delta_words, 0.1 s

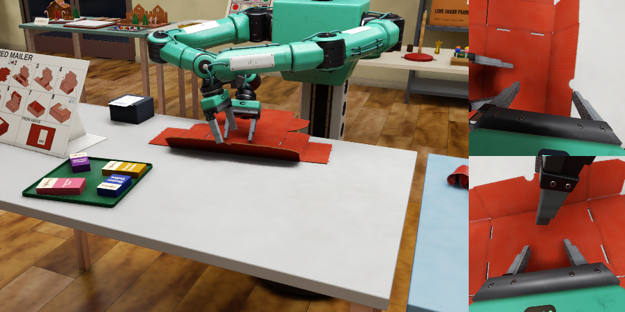R 15 549 1449, -17 78 -60, -96 0 27, 70. L -22 500 1355, 30 95 -12, -35 -1 -94, 110. Base. Camera 567, 0 39 92, 100 0 0

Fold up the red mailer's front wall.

R left 4 down 16 near 6 tipaway 0 open 1 L away 17 tipaway 3 ccw 2 tipleft 2 close 25 B500500500
